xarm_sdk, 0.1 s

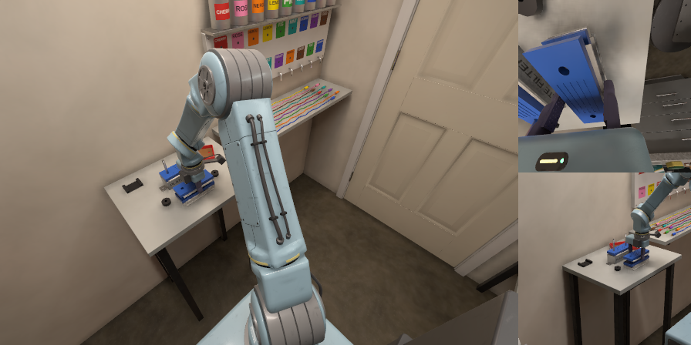R 522 -98 51, 0 0 -100, -100 0 0, 57. Base. Camera -1 127 635, 52 -50 -69, -70 -72 0
arm.set_servo_cartesian([522.1, -97.8, 50.7, 179.9, 0.2, -90.0])
arm.set_gripper_position(675)
base.move(0.0, 0.0, 0.0)

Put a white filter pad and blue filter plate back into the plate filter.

arm.set_servo_cartesian([531.3, -98.4, 91.7, 180.0, 0.3, -90.1])
arm.set_gripper_position(629)
base.move(0.1, 0.0, 0.0)
